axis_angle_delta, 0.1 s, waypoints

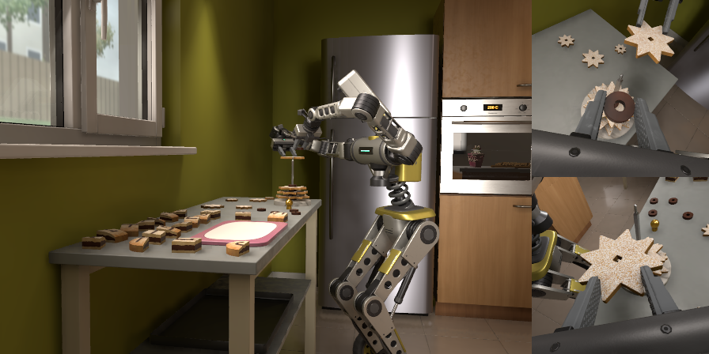R 325 -358 1043, -2 84 -54, 100 2 0, 49. L 362 -140 1086, 4 -77 -64, -100 -6 0, 35. Base. Camera 1254 1985 1072, -33 -94 -5, -95 33 1

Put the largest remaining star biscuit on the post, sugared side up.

right position: -2.7 3.5 2.2; rotation: 0.02 0.03 1.00 9.1; gripper: 4.6
left position: 0.0 0.0 0.0; rotation: 0.21 -0.38 0.90 0.3; gripper: 3.2
base: 0.0 0.0 0.0
